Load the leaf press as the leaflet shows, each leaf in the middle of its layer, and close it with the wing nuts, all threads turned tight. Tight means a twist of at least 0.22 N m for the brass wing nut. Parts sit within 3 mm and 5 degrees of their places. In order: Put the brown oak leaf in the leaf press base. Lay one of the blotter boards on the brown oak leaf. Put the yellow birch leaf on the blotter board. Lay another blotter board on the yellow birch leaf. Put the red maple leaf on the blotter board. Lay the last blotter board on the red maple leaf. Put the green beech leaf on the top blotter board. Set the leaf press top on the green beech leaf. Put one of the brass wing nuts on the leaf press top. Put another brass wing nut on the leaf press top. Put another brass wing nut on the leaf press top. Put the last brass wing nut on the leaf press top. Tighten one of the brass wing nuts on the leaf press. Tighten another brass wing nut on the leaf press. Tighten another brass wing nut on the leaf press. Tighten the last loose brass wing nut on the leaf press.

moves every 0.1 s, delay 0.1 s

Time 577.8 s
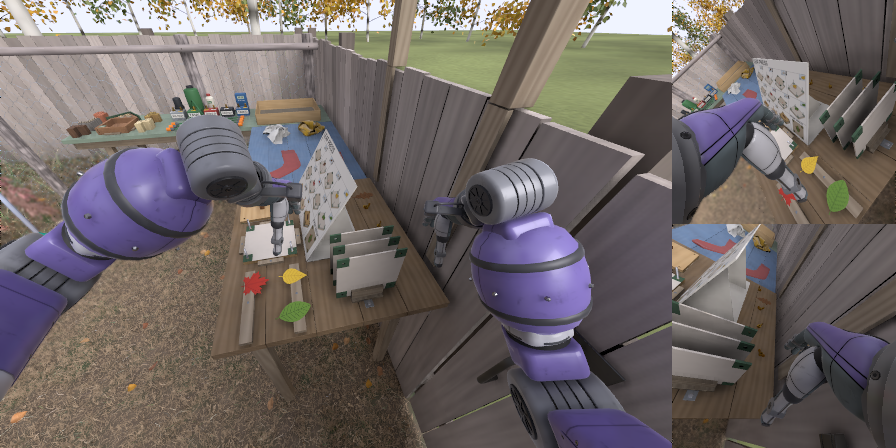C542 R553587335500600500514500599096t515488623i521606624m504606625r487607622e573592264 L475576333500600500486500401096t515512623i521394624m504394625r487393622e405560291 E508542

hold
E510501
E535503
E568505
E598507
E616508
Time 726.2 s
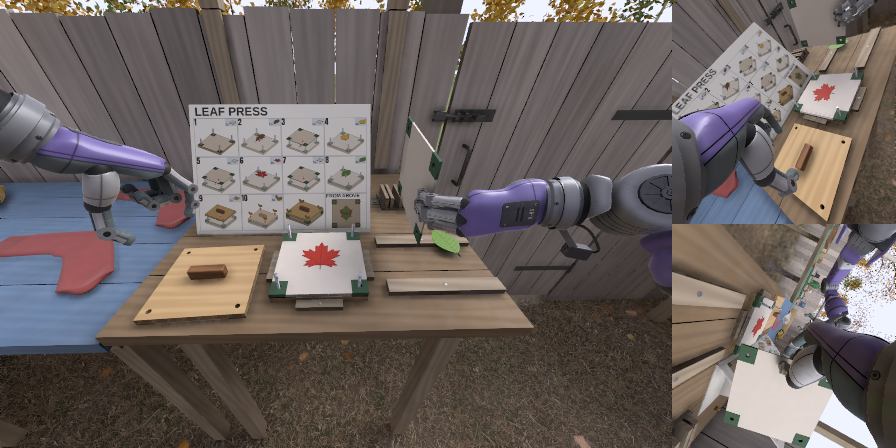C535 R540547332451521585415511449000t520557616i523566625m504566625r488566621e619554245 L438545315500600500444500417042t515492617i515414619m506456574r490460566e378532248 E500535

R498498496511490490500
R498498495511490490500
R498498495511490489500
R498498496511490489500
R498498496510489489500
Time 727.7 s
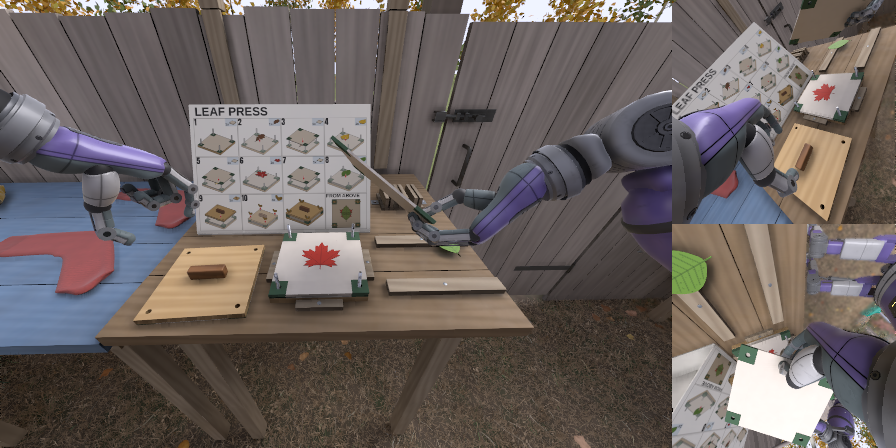C535 R533545326419516556478581446000t520557616i523566625m504566625r488565621e612552260 L438545315500600500444500417042t515492617i515414619m506456574r490460566e378532248 E500535

R482509507511489489500
R481510508511490490500
R481510508511490490500
R481510508511490490500
R480511508511490489500
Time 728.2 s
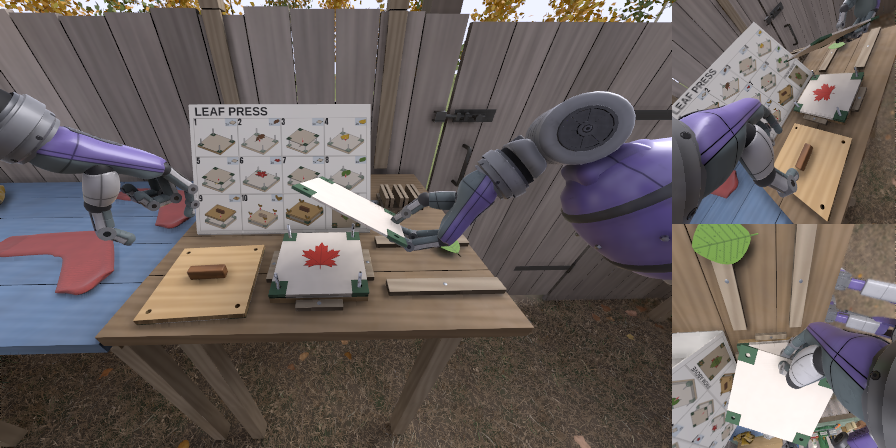C535 R523550329413523543505592462000t520557616i523566625m504566625r488565621e605553270 L438545315500600500444500417042t515492617i515414619m506456574r490460566e378532248 E500535

R480511508511490489500
R480510508511490489500
R480510508511491490500
R483509508509492491500
R490505505506495494500
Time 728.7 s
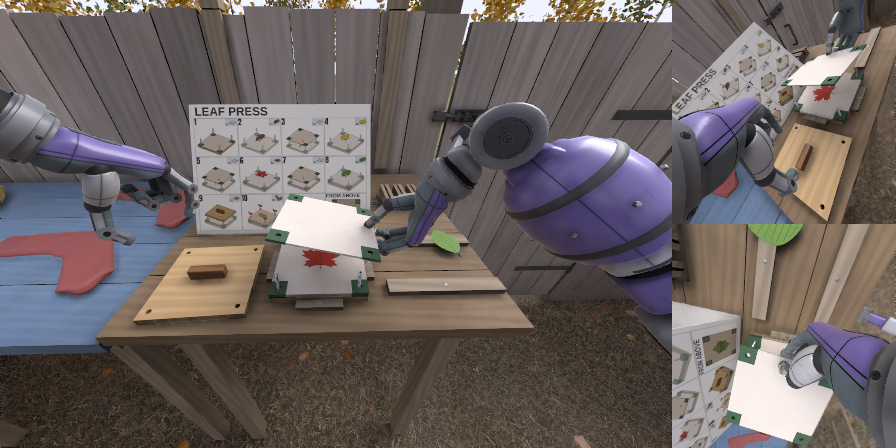C535 R512556333411532532529595485000t520557616i523566625m504566625r488565621e596552278 L438545315500600500444500417042t515492617i515414619m506456574r490460566e378532248 E500535

R496501501502498498500
R500500499
hold
hold
hold
R498507500502500495500
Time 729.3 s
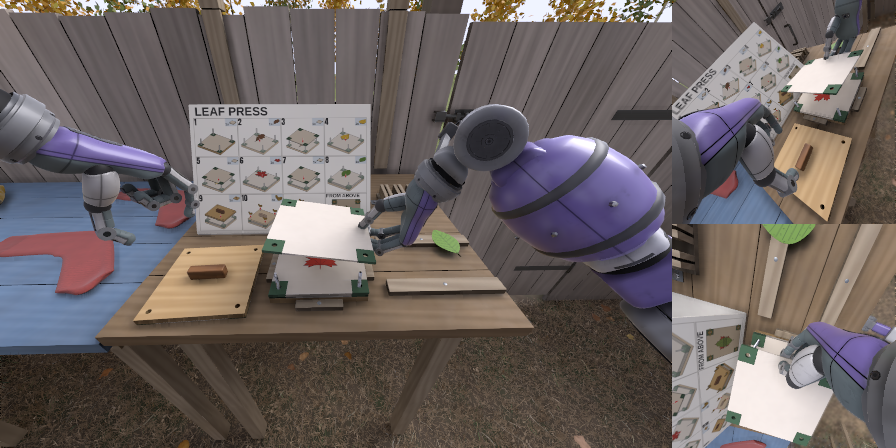C535 R510557334411535531533594488000t520557616i523566625m504566625r488565621e594552281 L438545315500600500444500417042t515492617i515414619m506456574r490460566e378532248 E500535

R495513500503499491500
R494514500504499490500
R496512500503499491500
R498508500502500494500
hold
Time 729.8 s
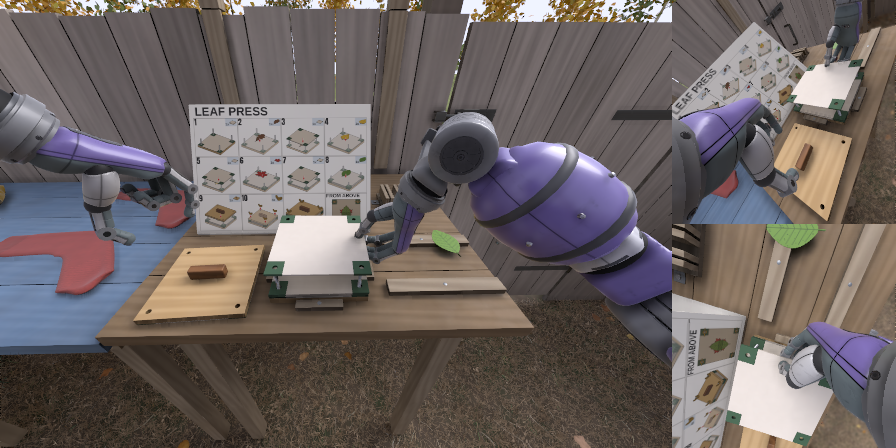C535 R508564334417545531546589494000t520557616i523566625m504566625r488565621e591552283 L438545315500600500444500417042t515492617i515414619m506456574r490460566e378532248 E500535

hold
hold
R500500499
R499501499499500501500
R500503499
R500505500
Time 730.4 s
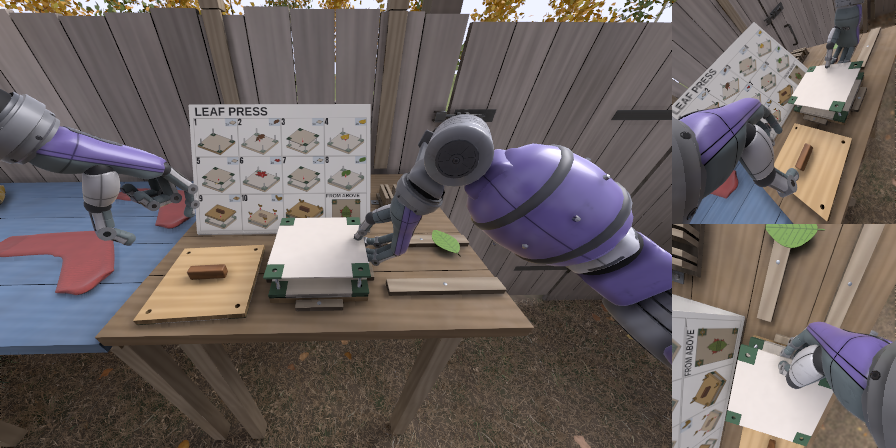C535 R508564334417546532546588493000t520557616i523566625m504566625r488565621e590552283 L438545315500600500444500417042t515492617i515414619m506456574r490460566e378532248 E500535

R500506500
R500506500
R500506500500500499500
R500505500500500497500
R499504500500500496500
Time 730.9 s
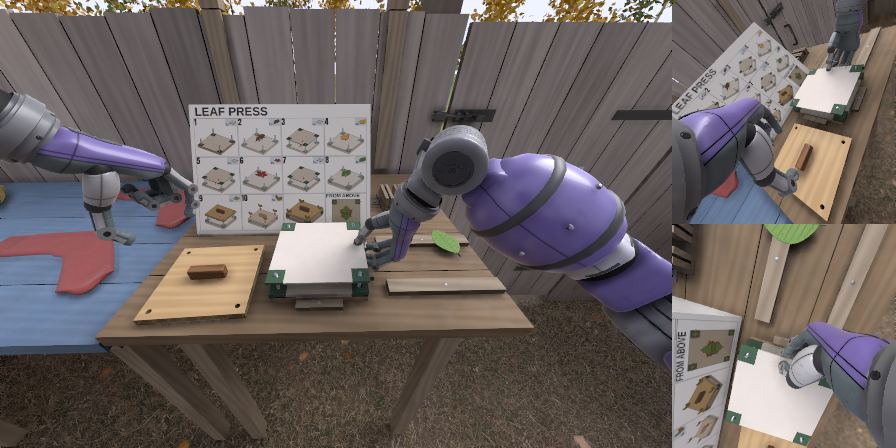C535 R508567334417546532547588493000t520557616i523566625m504566625r488565621e591553282 L438545315500600500444500417042t515492617i515414619m506456574r490460566e378532248 E500535

R499503500500500496500
R499503500500500496500
R499503500500500497500m500501501r500502501
R500503500r500503501
Rm500503501r500504501
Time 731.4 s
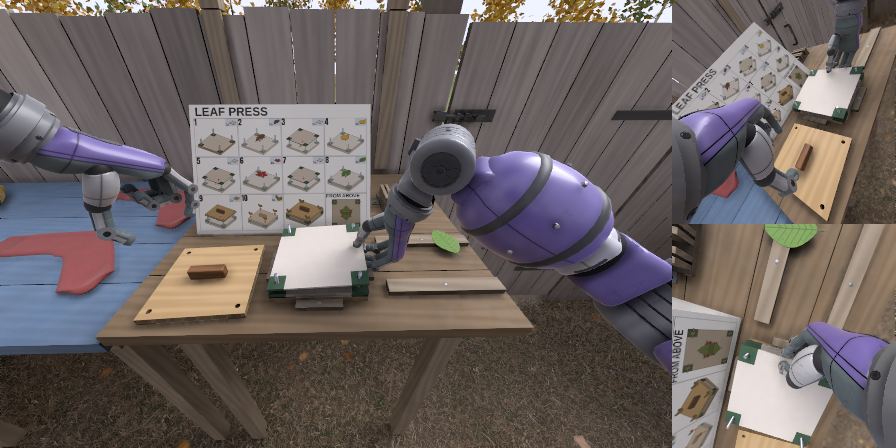C535 R508569334421552532553585494000t520557616i523566625m504565625r488567622e589552284 L438545315500600500444500417042t515492617i515414619m506456574r490460566e378532248 E500535

Rt503522483r500501501
Rr500499500
Rt497500500i500499500r500497499
Rt494479506i500499500m499502500r500495498
Rt495479506r500494497
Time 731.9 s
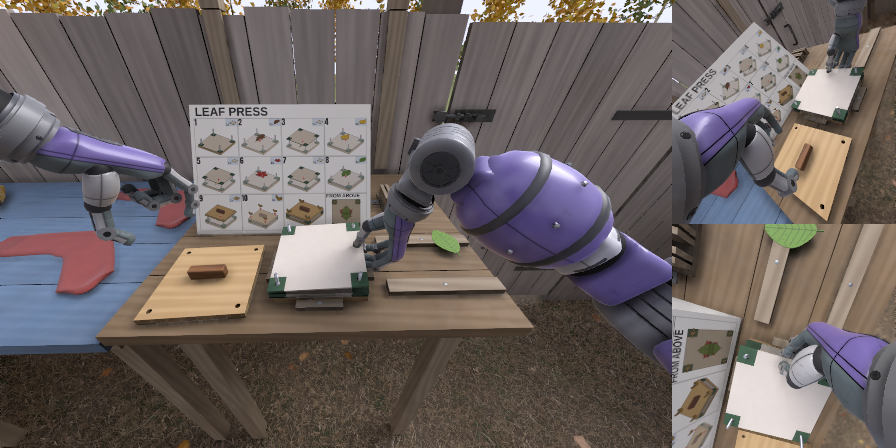C535 R508569334421552532553585493000t519557616i523566625m504566626r488568622e589552284 L438545315500600500444500417042t515492617i515414619m506456574r490460566e378532248 E500535

R500503500500500500500t497479505i500499500m499504500
Rt501490502m499506501r500501500
Rt502501500m500508501r500503502
Rt502506499m500510503
Rt501506499m501512504
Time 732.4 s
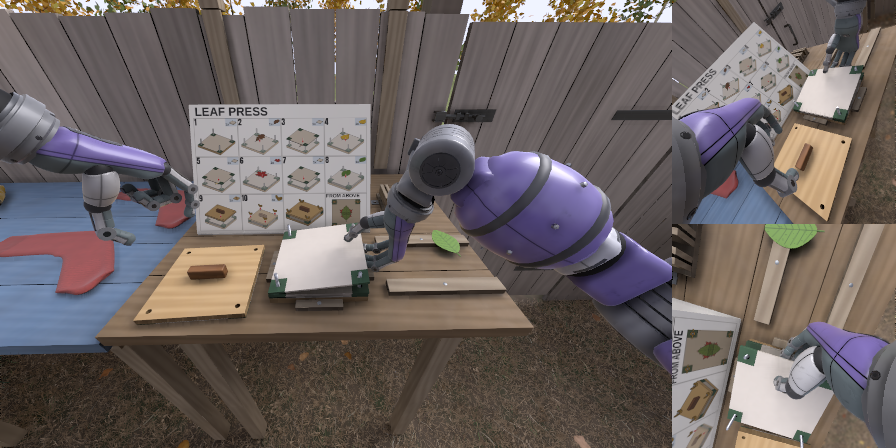C535 R508569334421552532553584493015t516535622i523565625m504564624r487566621e589552284 L438545315500600500444500417042t515492617i515414619m506456574r490460566e378532248 E500535

Rt501504499m501513504
Rm501514504
Rm500513503
Rm499512502
Rm498510501
R501503501m498509500
R503501501m498508500
R506499501m499508500
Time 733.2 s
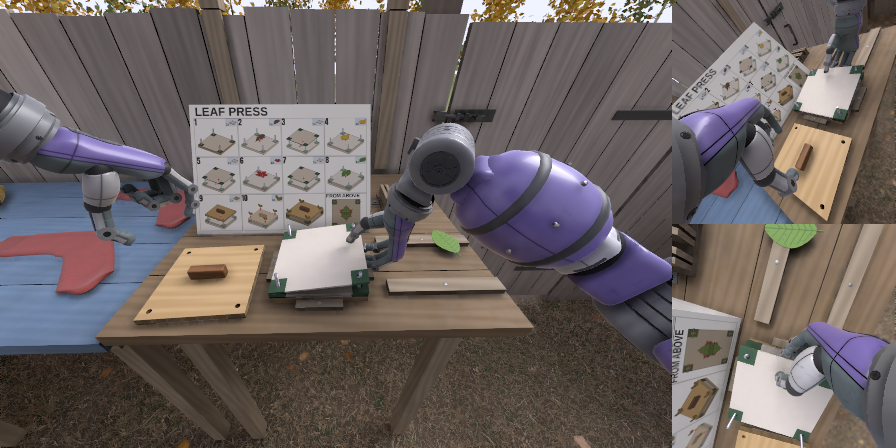C535 R508569334421552532553584493011t517540621i523566625m504566625r487566622e589552284 L438545315500600500444500417042t515492617i515414619m506456574r490460566e378532248 E500535

R510499501
R511499502m501505501
R511499503m502499501
R509498504m501494500
R509497504m500494500
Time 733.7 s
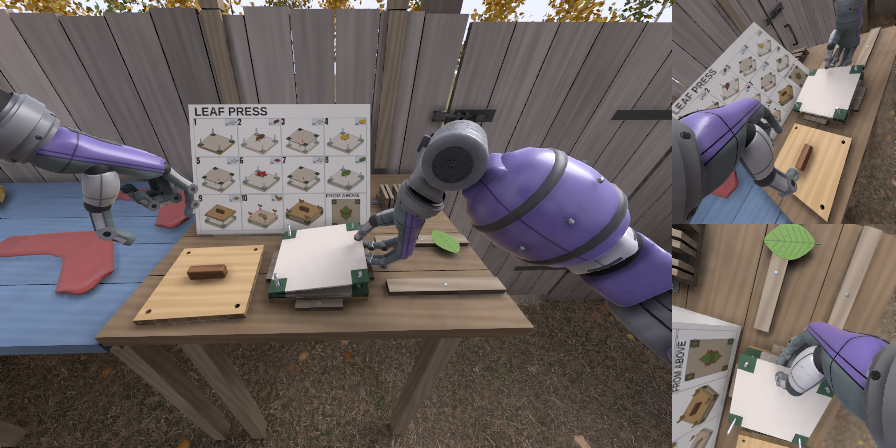C535 R512568335421552532553585493014t517540621i523566625m504573626r487566622e591551282 L438545315500600500444500417042t515492617i515414619m506456574r490460566e378532248 E500535

R510494504
R510489503
R509485502500501500500t500498501
R509488500497506501500t499495503
R508494498493511501500t498493503
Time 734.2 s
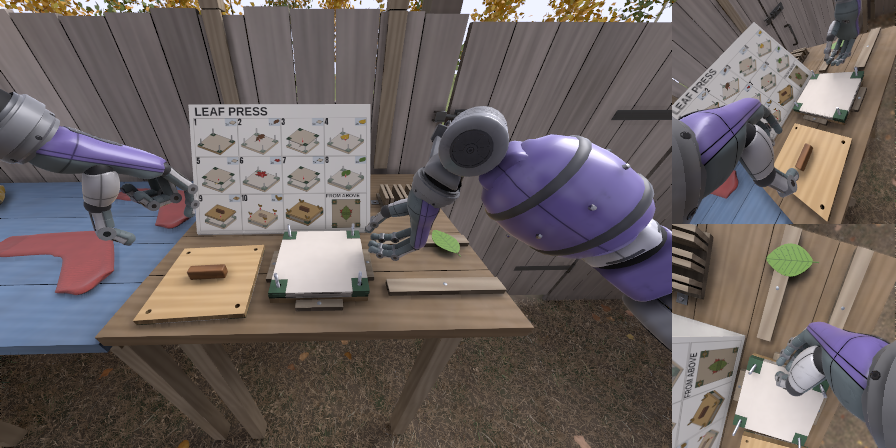C535 R517564336421552532553585493011t517540621i523566625m504567626r487566622e593549282 L438545315500600500444500417042t515492617i515414619m506456574r490460566e378532248 E500535

R508496496492514502500
R507495496492515502500t499496501
R507495496492515502500
R507496496492515502500
R508496496492514502500
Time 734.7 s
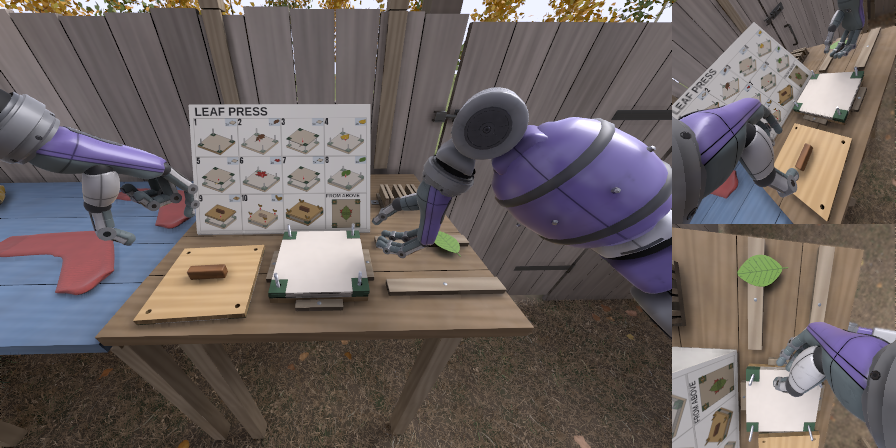C535 R521561335427554542547584472018t515533624i523566625m504567626r487566622e594547282 L438545315500600500444500417042t515492617i515414619m506456574r490460566e378532248 E500535

R508496496492514502500e502493500
R507496496492515502500e504490499
R507496497492514502500e506485498
R507495497492514502500
R507495496492515502500
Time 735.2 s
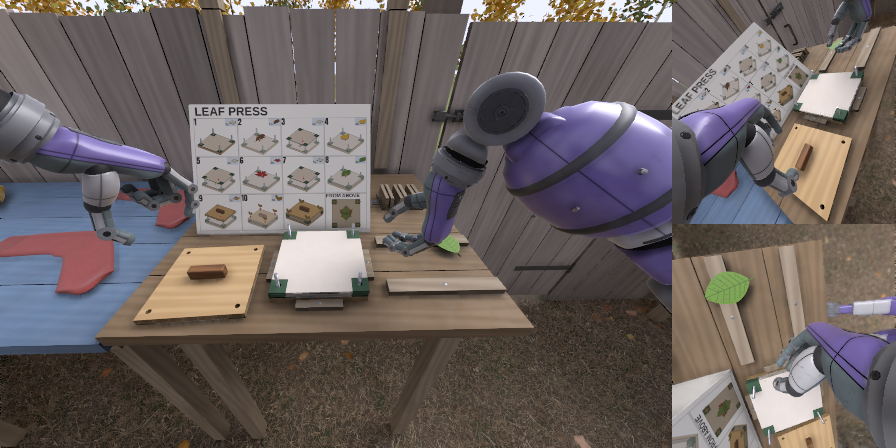C535 R526559334438559552533580449019t515532624i523566625m504567626r487566622e596543281 L438545315500600500444500417042t515492617i515414619m506456574r490460566e378532248 E500535

R507496496492514502500
R507496497492513502500
R504498498495508501500
R501499499498503500500
hold
